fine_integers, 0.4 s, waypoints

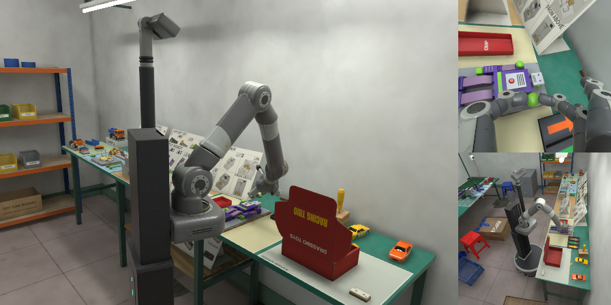R 535 341 921, 11 69 -72, 98 4 19, 16, tips 0 -23 158, 30 96 176, 0 16 160, -30 95 176. Base. Camera -301 -1116 1558, 40 89 -24, 91 -40 3
53466,34069,92064,-17167,-19343,-8867,1614,0,-2336,15843,3034,9556,17604,0,1609,16034,-3034,9529,17593,0,0,0

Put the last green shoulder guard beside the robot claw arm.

53008,34913,88188,-16099,-19962,-8527,130,0,-1843,15624,3034,9496,17619,0,713,15537,-3034,9479,17607,1,0,3
